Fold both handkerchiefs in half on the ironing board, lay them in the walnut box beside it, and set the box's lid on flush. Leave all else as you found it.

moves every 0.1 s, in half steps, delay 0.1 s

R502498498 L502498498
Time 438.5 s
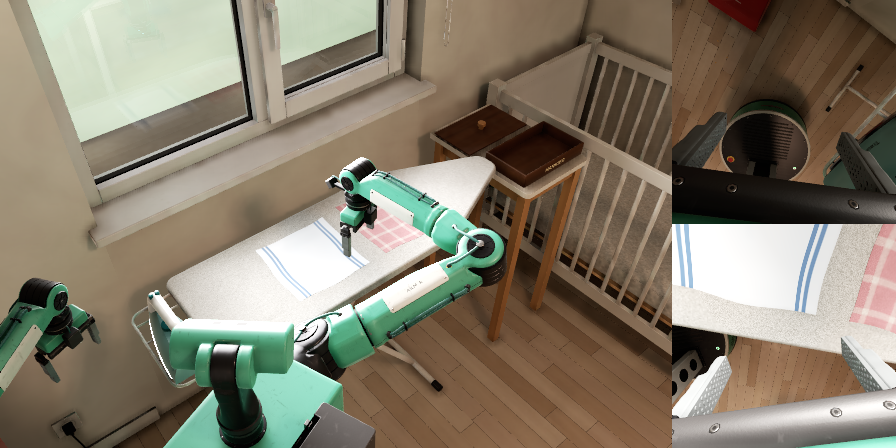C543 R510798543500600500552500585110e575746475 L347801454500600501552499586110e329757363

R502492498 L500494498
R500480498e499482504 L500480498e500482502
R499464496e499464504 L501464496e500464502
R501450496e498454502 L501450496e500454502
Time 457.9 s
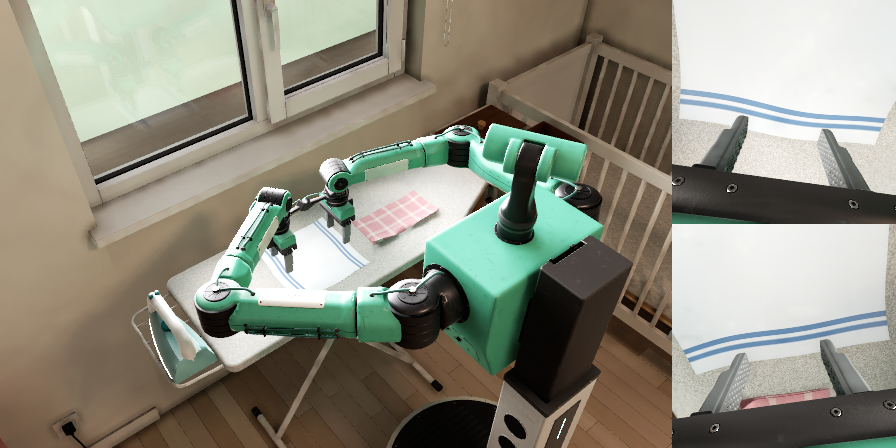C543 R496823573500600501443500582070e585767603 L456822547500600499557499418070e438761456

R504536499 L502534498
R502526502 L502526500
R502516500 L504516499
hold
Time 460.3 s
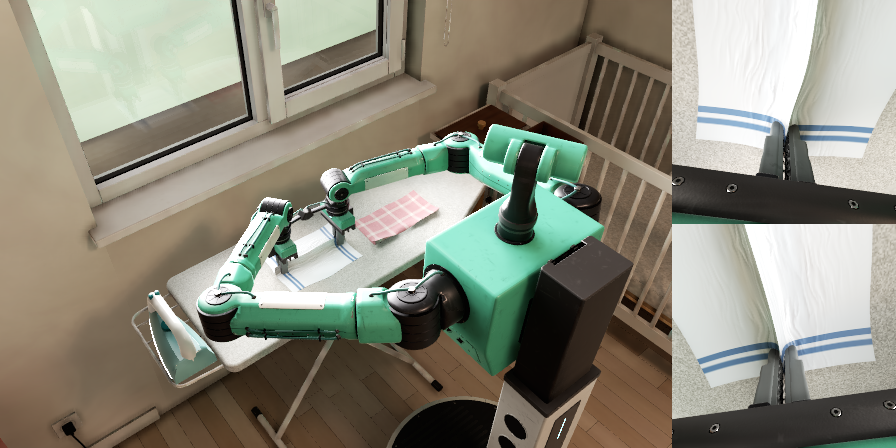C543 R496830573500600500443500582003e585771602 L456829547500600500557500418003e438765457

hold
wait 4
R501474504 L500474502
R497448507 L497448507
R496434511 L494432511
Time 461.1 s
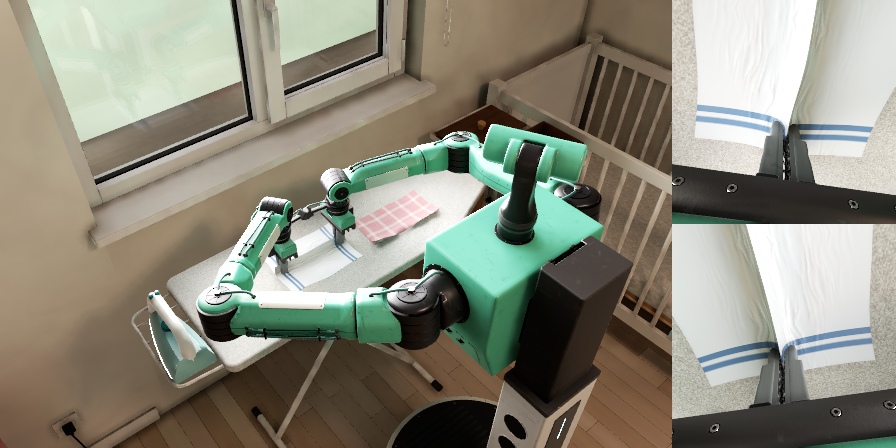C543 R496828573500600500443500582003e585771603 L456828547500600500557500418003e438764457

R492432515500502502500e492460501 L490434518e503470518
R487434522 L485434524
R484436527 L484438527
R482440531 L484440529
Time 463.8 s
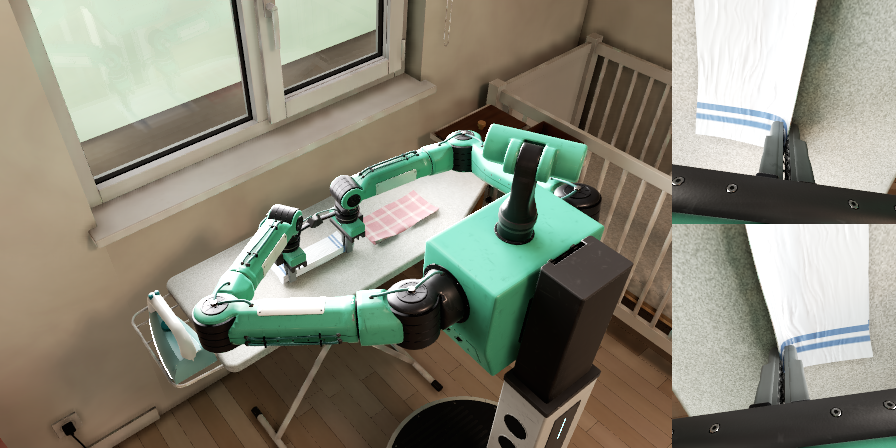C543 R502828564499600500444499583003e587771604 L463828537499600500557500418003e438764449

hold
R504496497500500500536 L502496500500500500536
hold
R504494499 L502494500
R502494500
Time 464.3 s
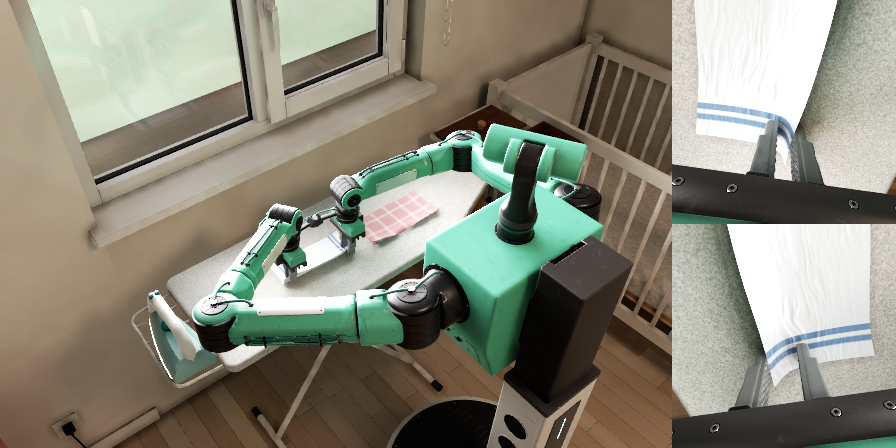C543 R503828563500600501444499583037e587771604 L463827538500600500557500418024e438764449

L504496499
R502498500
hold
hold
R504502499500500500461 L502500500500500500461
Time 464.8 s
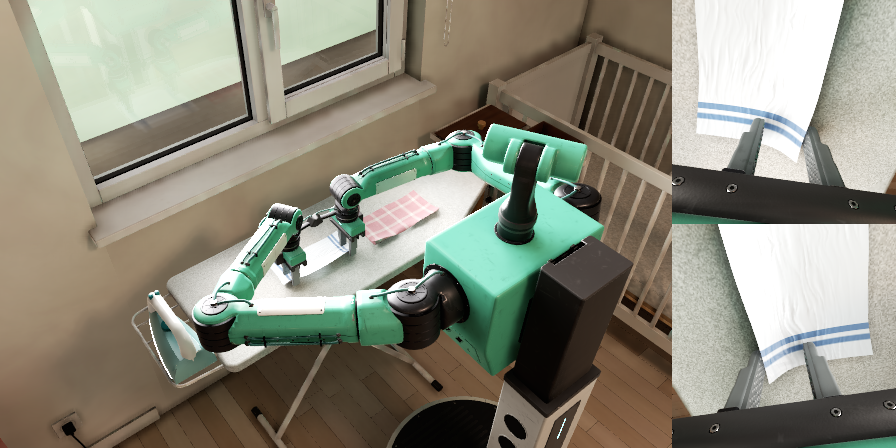C543 R503827563500600500444499583039e587771604 L463827538500600500557500418039e438764449

R504504497 L500502500
L502502500
R502498500
hold
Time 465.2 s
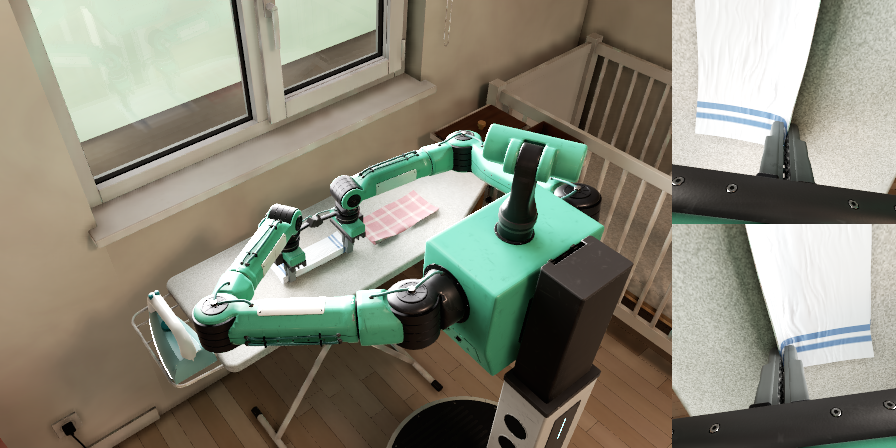C543 R503828563500600500444499583003e587771604 L463827538500600500557500418003e438764449

hold
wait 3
R497474508 L497474507
R490446518 L492446515
R487422522e492456501 L487422522500502500500
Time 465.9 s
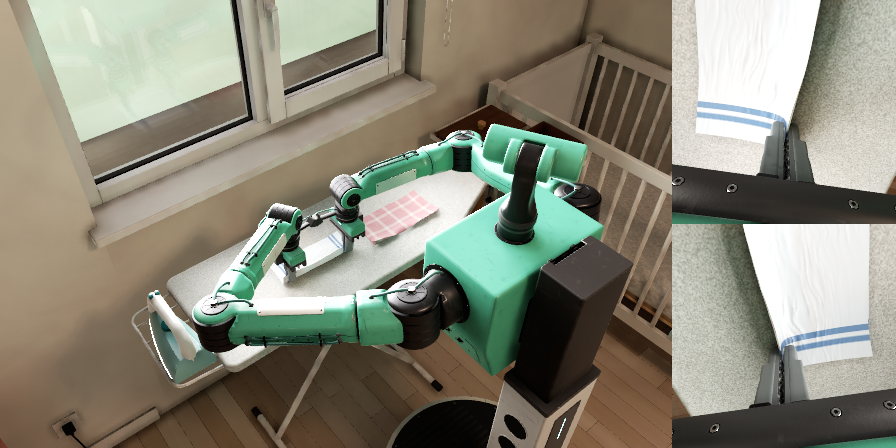C543 R502826564500600500444499583003e587771604 L462826538500600500557500418003e438763449

R487410522e492446501 L485410524
R487400522 L487400522e500460524
R493398521e492466497 L493398521e502458526
R517406530e515456508 L517406530e504464540
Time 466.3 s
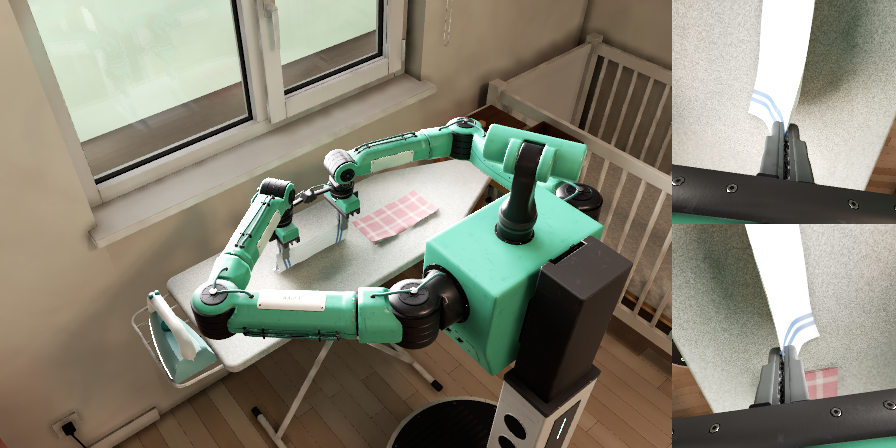C543 R499808569500600500444500583003e586760604 L459807543500600500556500417003e437756453

R543424542e538456523 L543424542e509470561
R567450555498498500500e562474533 L566452553e513476575
R583482558e578500537 L583482556500498500500e516490579
R588498560e586506536 L589496558e520498584
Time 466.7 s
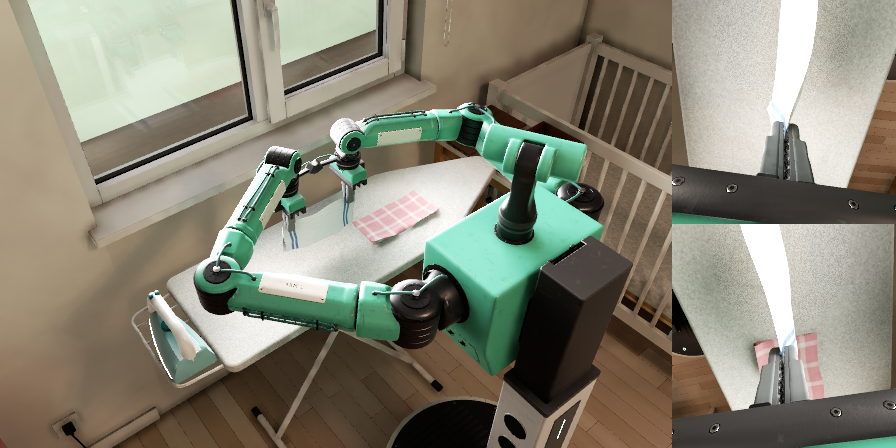C543 R506792578500600500443500582003e594752609 L467791552500600500556500417003e439749464

R590502560 L589500558e524498583
R589502558 L591502555e531498588
R589502558500498498500 L591502557e535496586
R590502560 L591504557502498500500
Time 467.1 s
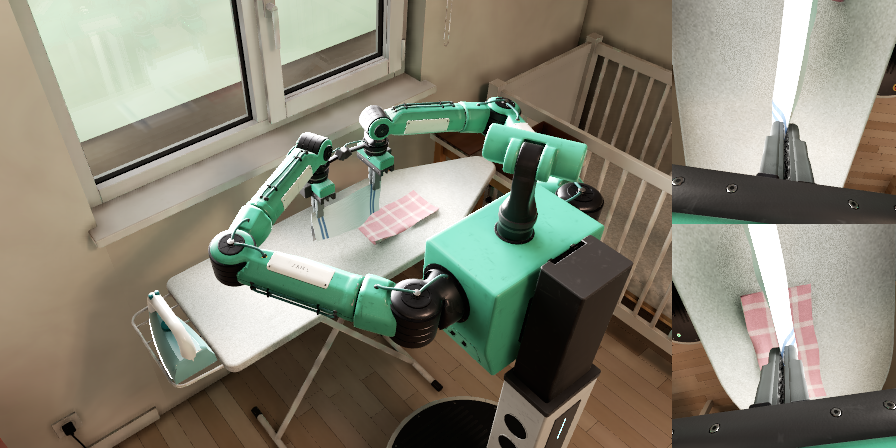C543 R525792591499600500443500582003e614753616 L486791564500600500557499418003e444748482

R590502560 L589502558
R587504558 L589502556
R587504558 L589502556
R587502558502498500500 L589504556e560496580
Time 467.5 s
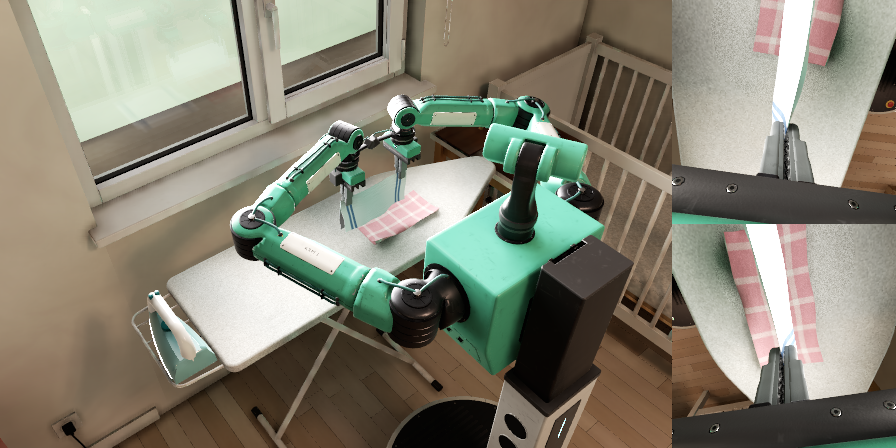C543 R544793605500600500442500582003e635755619 L505792577501600500558500418003e454747501

R587500558 L589502554500498500500
R587502558 L589502554
R585502556e579502486 L587502556
R583502555500498498500e577496485 L583502555
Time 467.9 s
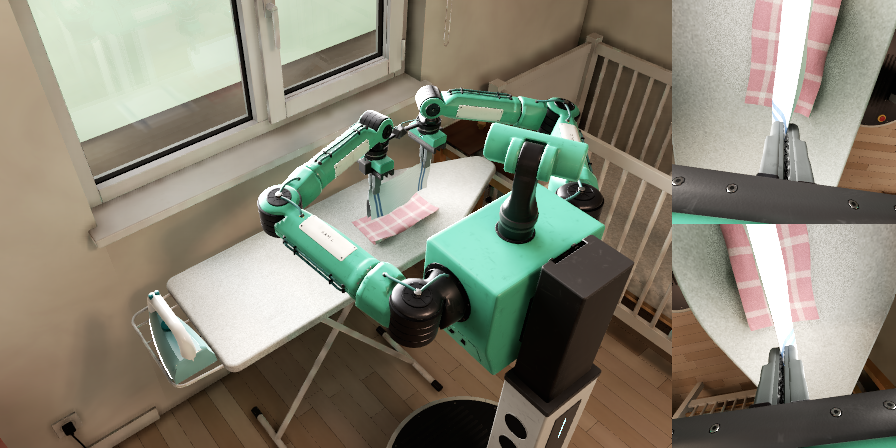C543 R563794618500600500442500581003e655757618 L525793590500600499558499419003e468747517

R581500553 L580502551
R572500548 L573502546502498502500e572496548
R565500543 L567500541
R556500536 L558500534
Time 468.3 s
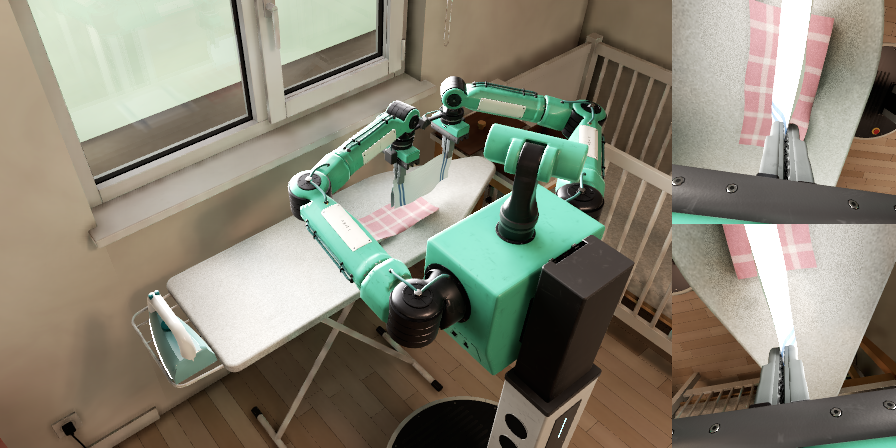C543 R580794630500600500441500581003e671756614 L543794602500600499559499419003e484746530

R549500531 L549500529
R540500524 L538500525
R531498520 L531500518
R516496510 L517498508
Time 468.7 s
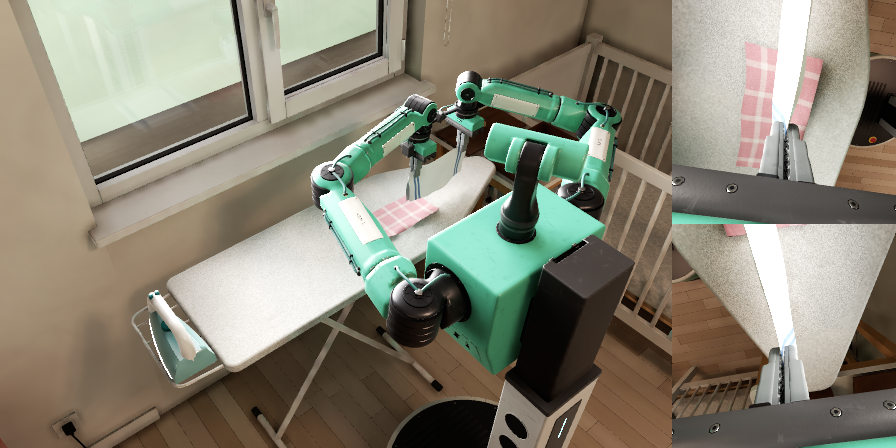C543 R592795638500600500441500581003e679757610 L554794609500600499559500419003e496747536

hold
R499498496 L499498496
hold
hold
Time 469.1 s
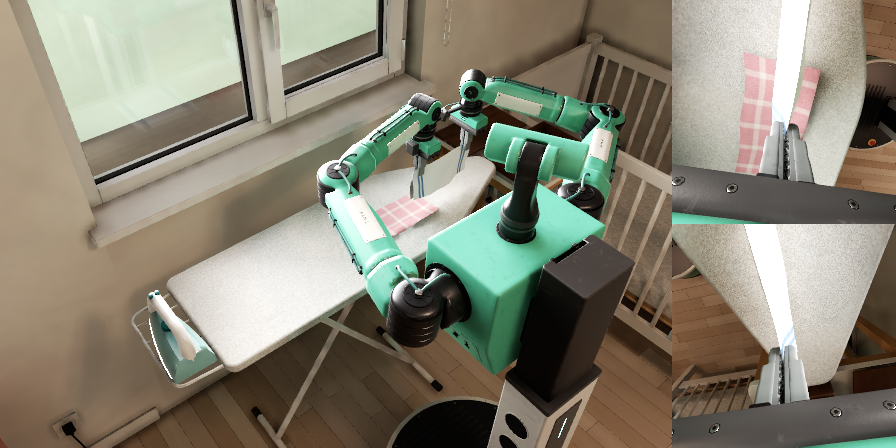C543 R594795640500600500441500581003e681757610 L556794611500600500559500419003e499747538

hold
R497496496 L497498496
R497496494 L495498495
hold
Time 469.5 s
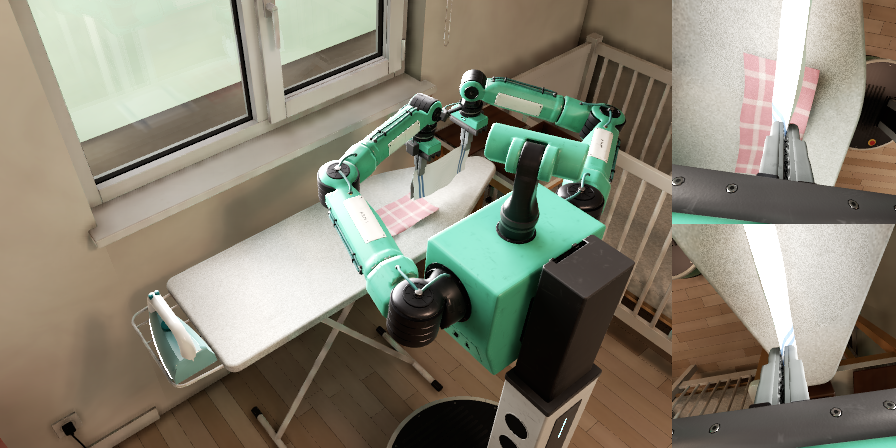C543 R594795640500600500441500581003e681757610 L556795611500600500559500419003e499747538

hold
hold
hold
hold
hold
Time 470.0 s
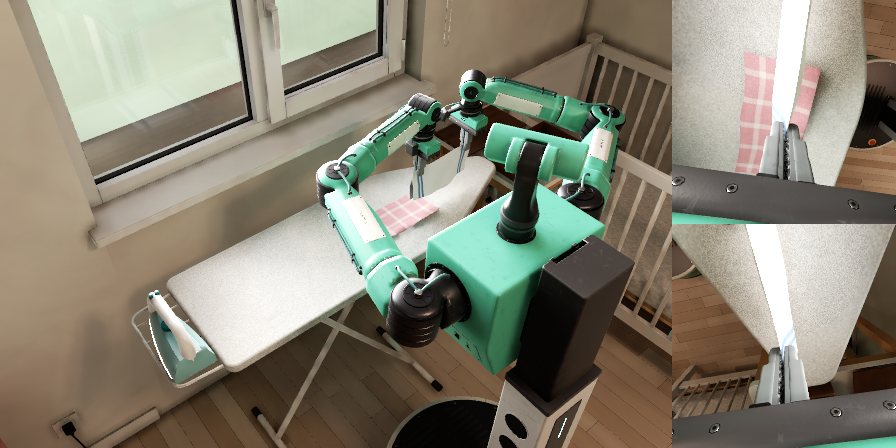C543 R594795639500600500441500581003e681757610 L556795611500600500559500419003e499747537

hold
hold
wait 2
B500497500
B501491500
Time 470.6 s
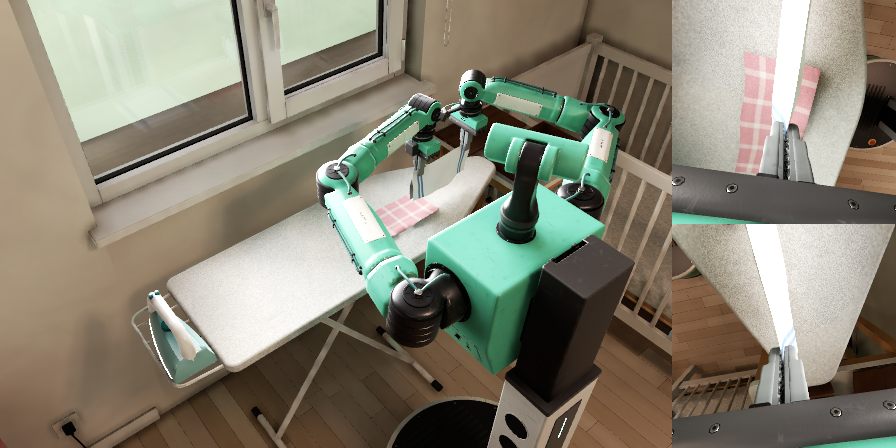C543 R594795639500600500441500581003e681757610 L556795611500600500559500419003e499747537

B501483500
B502475500
B502467501
B502460501
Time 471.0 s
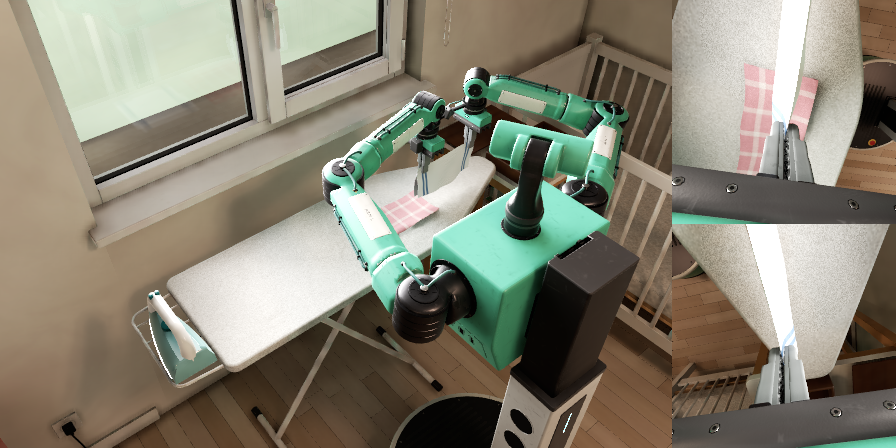C543 R598795643501600500441500581003e686757614 L561795615500600500559500419003e504747542

R500498498 B503453500
B503448500
B504444501
B504439501
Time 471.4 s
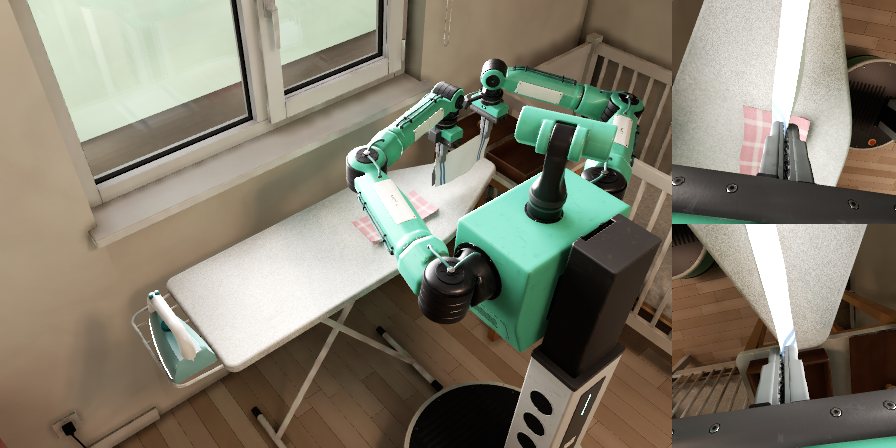C543 R614795656500600500441500581003e701757627 L576795627500600500559500419003e519747554

B504436500
B504434500
B504434501
B504434501
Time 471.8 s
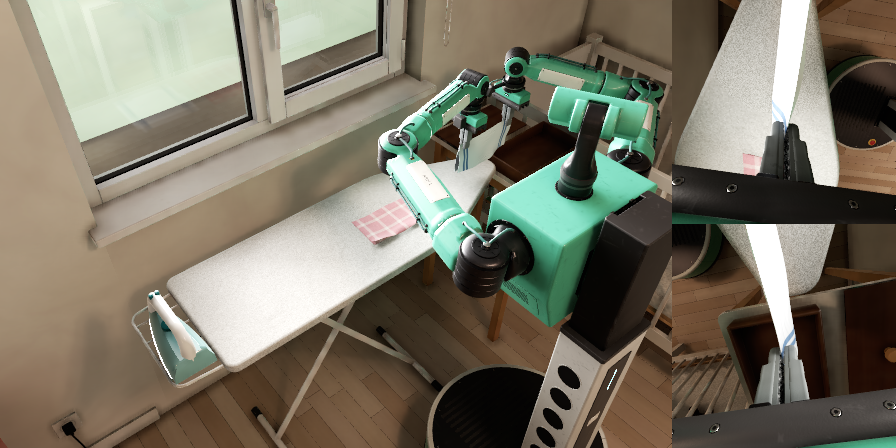C543 R635795674500600500441500580003e722757645 L597795645500600500559500419003e540747572

R497496496500498500500 B504434501
B504437501
B504440500
B504444500
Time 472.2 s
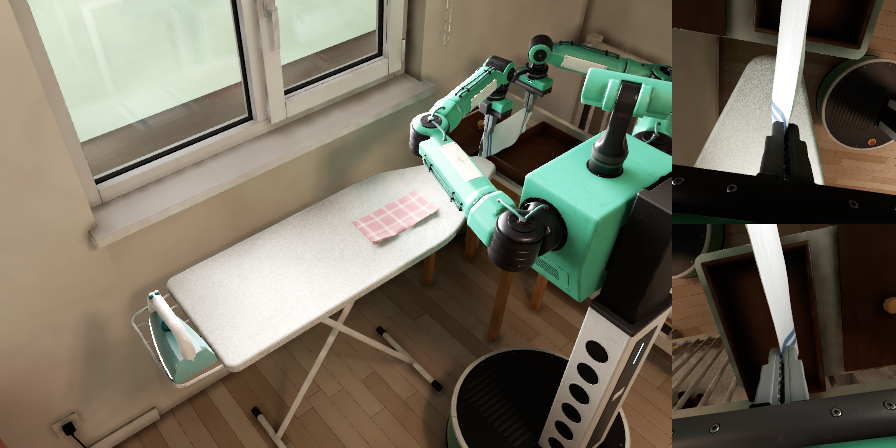C543 R656795692500600500440500580003e743757663 L618795663500600500559500420003e561747590

B503449501
B502455501
B502462500
B502469500
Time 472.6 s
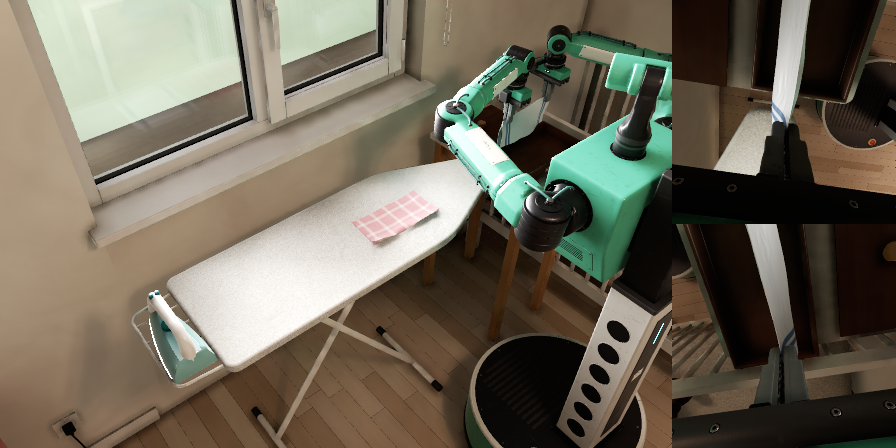C543 R673795707500600500440500580003e760757678 L635795678500600500560500420003e578747604

B502476500
B501484500
B501492500
hold
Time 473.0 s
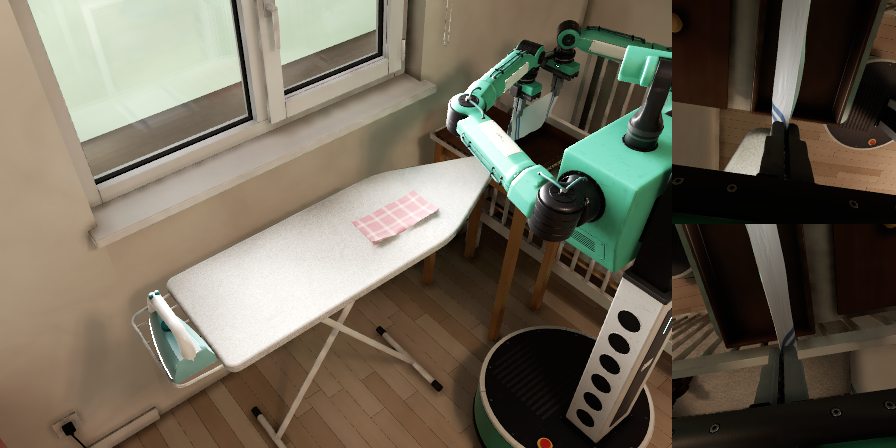C543 R681795714500600500440500580003e768757685 L644795685500600500560500420003e587747611

hold
R499498496
hold
hold
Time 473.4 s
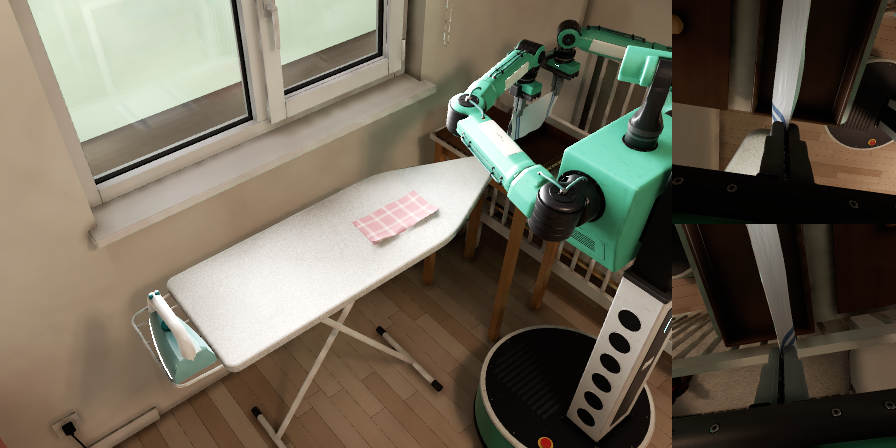C543 R681795714500600500440500580003e769757685 L643794685500600500560500420003e587747611

hold
hold
hold
hold
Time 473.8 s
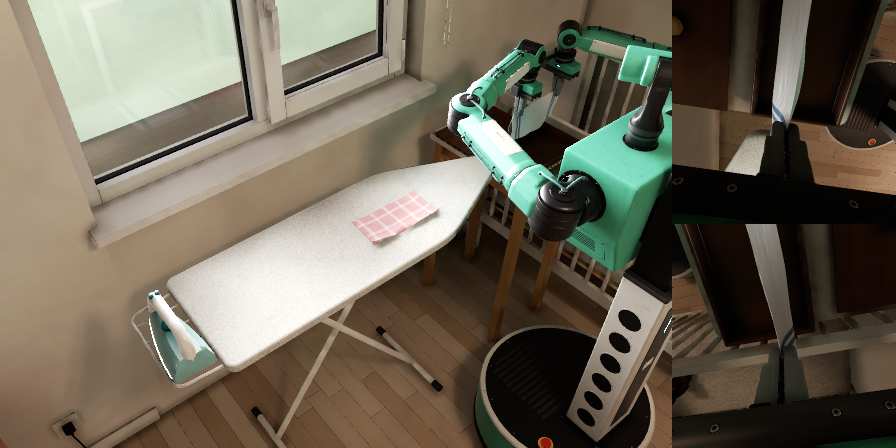C543 R681795714500600500440500580003e769757685 L644795685500600500560500420003e587747611

hold
hold
hold
hold
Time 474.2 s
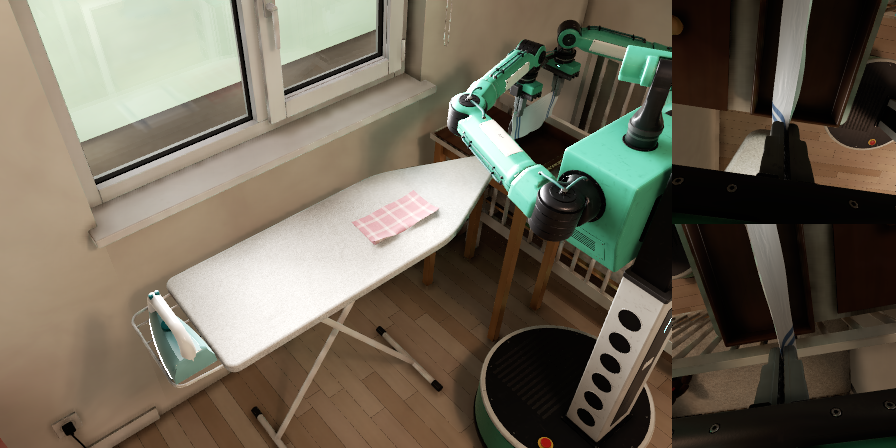C543 R681795714500600500440500580003e769757685 L644795685500600500560500420003e587747611

hold
R486510512 L484510513
R470522529 L468524529
R459532538 L459534538
